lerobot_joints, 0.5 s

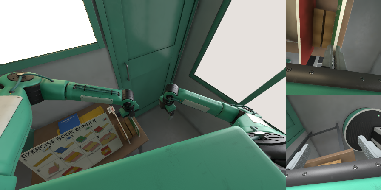R joints 29 51 -48 124 -124 100 -43, 430 -255 179, 0 0 -100, -98 -17 1, 110. L joints 87 13 -114 107 79 -68 115, 449 -20 177, 0 0 -100, 31 -95 0, 5. Torso joints 822. Base. Head -15 50. Camera 130 -21 787, 61 -16 -77, -25 -97 0
{"right_j1.pos": 29.4, "right_j2.pos": 50.8, "right_j3.pos": -48.0, "right_j4.pos": 124.3, "right_j5.pos": -124.0, "right_j6.pos": 99.8, "right_j7.pos": -43.2, "right_grip.pos": 100, "left_j1.pos": 86.6, "left_j2.pos": 13.1, "left_j3.pos": -113.6, "left_j4.pos": 106.7, "left_j5.pos": 78.8, "left_j6.pos": -67.8, "left_j7.pos": 114.7, "left_grip.pos": 5, "t1.pos": 821.6, "forward.pos": 0.0, "left.pos": 0.0, "turn_left.pos": 0.0, "pan.pos": -14.5, "tilt.pos": 50.5}

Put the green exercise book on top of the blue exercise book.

{"right_j1.pos": 29.4, "right_j2.pos": 50.8, "right_j3.pos": -48.0, "right_j4.pos": 124.3, "right_j5.pos": -124.0, "right_j6.pos": 99.8, "right_j7.pos": -43.3, "right_grip.pos": 100, "left_j1.pos": 88.7, "left_j2.pos": 13.9, "left_j3.pos": -111.6, "left_j4.pos": 108.3, "left_j5.pos": 81.2, "left_j6.pos": -69.8, "left_j7.pos": 114.5, "left_grip.pos": 0, "t1.pos": 821.6, "forward.pos": 0.1, "left.pos": 0.0, "turn_left.pos": 0.0, "pan.pos": -14.5, "tilt.pos": 50.5}
